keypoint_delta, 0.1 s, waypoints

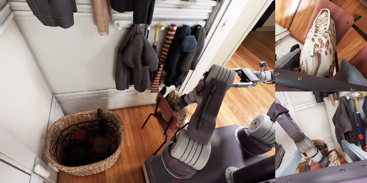R 584 517 616, -99 17 0, 0 4 100, 110. L 388 810 609, -11 94 32, -80 11 -59, 110. Camera 1309, 9 75 66, 99 -12 0

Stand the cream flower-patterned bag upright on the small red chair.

R500500500 L504479498498501495505499501
